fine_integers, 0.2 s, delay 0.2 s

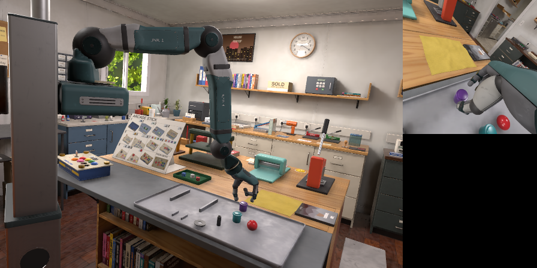R 579 -165 58, 12 16 -98, 82 -57 1, 28, tips 15 17 124, 15 77 126, 7 43 74. Base. Camera -138 -836 452, 58 80 -16, 82 -57 9
57882,-16504,5793,-26961,-14169,-2700,2818,1526,1695,12421,1503,7697,12567,651,4328,7433,0,0,0

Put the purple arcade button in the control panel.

58071,-16352,4114,-27172,-12846,-3553,2032,1526,2195,12421,1504,6991,12569,650,4320,7434,-1,1,1
